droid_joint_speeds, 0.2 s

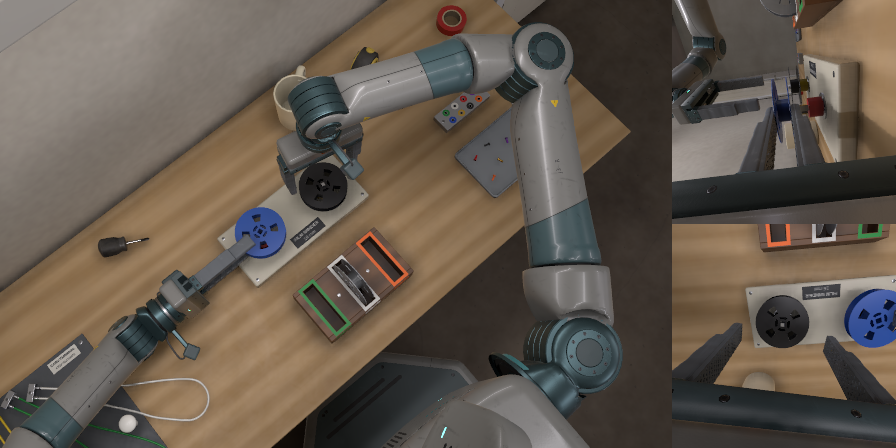R joints 98 38 -84 110 -81 98 -95, 554 -167 143, 0 0 -100, 20 98 0, 108. L joints 87 44 -122 107 41 37 120, 547 12 78, 4 -100 0, -1 0 -100, 19. Torso joints 585. Base. Camera 219 76 1265, 21 -17 -96, -63 -78 0

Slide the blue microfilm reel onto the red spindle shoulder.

[0.00, 0.00, 0.00, 0.00, 0.00, 0.00, 0.00, 0.16, 0.07, -0.11, -0.13, -0.18, -0.16, 0.25, 0.19, 1.00, 0.000, 0.000, 0.000, 0.00]
